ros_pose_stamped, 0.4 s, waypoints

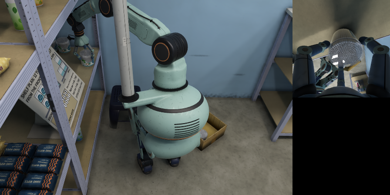R 551 339 546, -2 -9 -100, 36 -93 8, 82, tips 0 -41 146, 51 28 147, -43 23 147. Base. Camera -859 381 1393, 71 -24 -66, -30 -95 2
pose: {position: {x: 0.5514, y: 0.3394, z: 0.5463}, orientation: {x: 0.982, y: 0.183, z: -0.020, w: 0.044}}
gripper: {position: 0.0823}
thumb: {thumb_x: 0.0000, thumb_y: -0.0406, thumb_z: 0.1461}
index: {index_x: 0.0508, index_y: 0.0281, index_z: 0.1471}
middle: {middle_x: -0.0428, middle_y: 0.0232, middle_z: 0.1469}
base: {forward: 0.0000, left: 0.0000, turn_left: 0.000}

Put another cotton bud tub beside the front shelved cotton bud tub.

pose: {position: {x: 0.5513, y: 0.3394, z: 0.5464}, orientation: {x: 0.982, y: 0.183, z: -0.020, w: 0.044}}
gripper: {position: 0.1061}
thumb: {thumb_x: 0.0000, thumb_y: -0.0571, thumb_z: 0.1461}
index: {index_x: 0.0582, index_y: 0.0332, index_z: 0.1470}
middle: {middle_x: -0.0509, middle_y: 0.0285, middle_z: 0.1463}
